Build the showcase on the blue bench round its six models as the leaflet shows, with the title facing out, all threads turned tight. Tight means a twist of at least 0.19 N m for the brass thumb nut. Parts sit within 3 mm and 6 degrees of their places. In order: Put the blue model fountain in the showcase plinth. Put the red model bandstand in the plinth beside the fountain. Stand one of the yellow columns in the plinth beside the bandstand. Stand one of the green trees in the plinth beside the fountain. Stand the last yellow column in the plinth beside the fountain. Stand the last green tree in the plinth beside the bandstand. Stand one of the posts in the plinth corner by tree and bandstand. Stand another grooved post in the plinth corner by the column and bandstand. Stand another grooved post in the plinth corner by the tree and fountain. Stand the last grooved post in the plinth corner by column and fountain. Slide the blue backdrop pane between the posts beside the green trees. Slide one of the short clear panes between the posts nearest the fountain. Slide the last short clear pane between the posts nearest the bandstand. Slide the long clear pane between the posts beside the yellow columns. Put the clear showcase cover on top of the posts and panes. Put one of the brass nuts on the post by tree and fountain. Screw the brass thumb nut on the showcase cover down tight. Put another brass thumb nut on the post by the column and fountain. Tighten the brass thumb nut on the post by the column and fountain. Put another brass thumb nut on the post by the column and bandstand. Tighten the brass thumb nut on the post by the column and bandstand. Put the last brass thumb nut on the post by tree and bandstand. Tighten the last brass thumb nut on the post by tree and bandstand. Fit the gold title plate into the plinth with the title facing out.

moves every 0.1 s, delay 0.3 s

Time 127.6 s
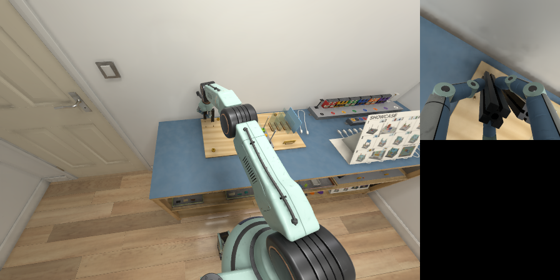C553 R493661438490594533599506515020t500484644i516508645m483509645e525581337 E493553

R500457500
R502449500
R511445498
R524449494499500500500t500510495i482493491m519492490
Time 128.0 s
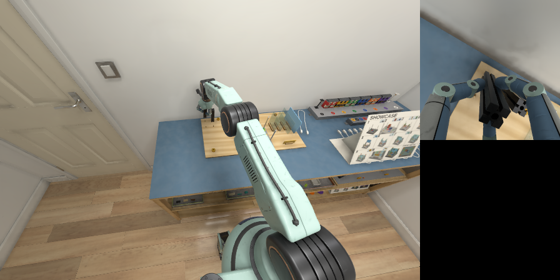C553 R493653438490594533599506515020t500484644i516508645m483509645e525575336 E493553

R540460490498500499500
R552474488497500499500
R558487487497500499500
R560494486497500499500
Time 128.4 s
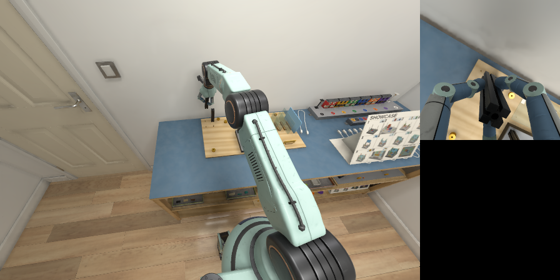C553 R500631436490594533599505515020t500484644i516508645m483509645e531559332 E493553

R562498485497500499500
R562499485497500499500
R560500485497500498500
R561500485497501498500
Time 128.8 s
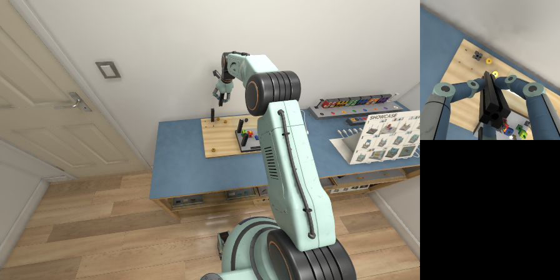C553 R526626430491595529599505515020t500484644i516508645m483509645e544546327 E493553

R560500486497501499500
R561499486497500499500
R560500486497500498500
R559500486497500498500
